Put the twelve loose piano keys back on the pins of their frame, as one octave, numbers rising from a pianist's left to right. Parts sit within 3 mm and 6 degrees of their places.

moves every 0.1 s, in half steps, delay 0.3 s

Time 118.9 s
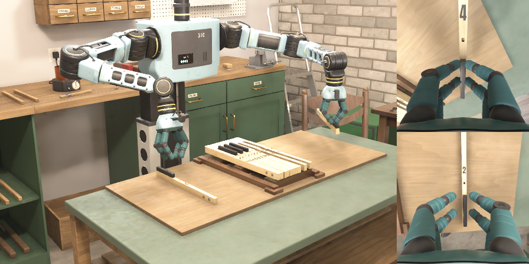C516 R475634643513595471422492438022t518481631i519519631m481519631r481481631e395560669 L618627717502600500599498487004t519510630i519490631m481490630r481510630e597567790

L394498462504592502500
L394498462504592502500
L396500463503592499500e490500452
L396500463502590501500e488498447
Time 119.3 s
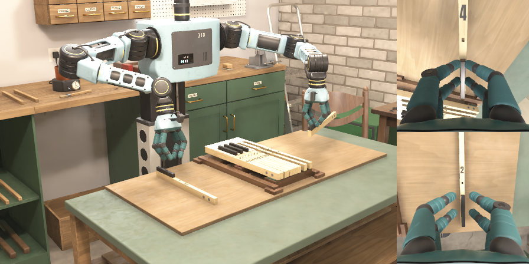C516 R475634643513595471422491438022t518481631i519519631m481519631r481481631e395560669 L600627710502600500578499437004t519510630i519490631m481490630r481510630e596568786

L395500465502590501500
L395498465504590502500
L395498465504592502500
L396498463503592499500
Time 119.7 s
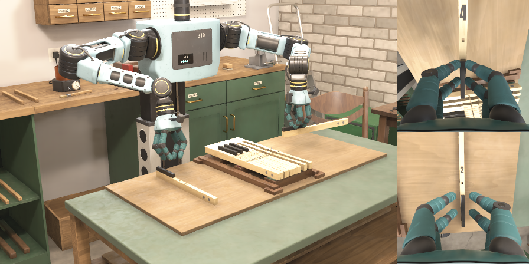C516 R475634643513595471422491438022t518481631i519519631m481519631r481481631e395561669 L583627703503600501534500406004t519510630i519490631m481490630r481510630e594568777

L398498464502592501500
L398498464502590501500
L403500466502586501500
L411500470502578501500
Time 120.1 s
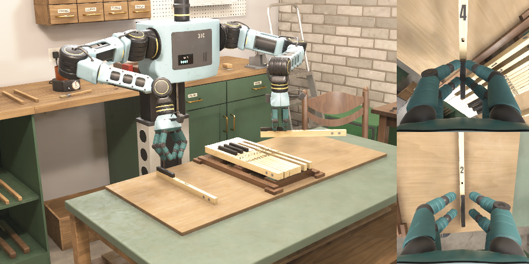C516 R475634643513595471422491438022t518481631i519519631m481519631r481481631e395561669 L565627697503600502480503402004t519510630i519490631m481490631r481510630e590568766

L427506477502564501500
L446512483502548501500
L465516489500532500500
L482516496
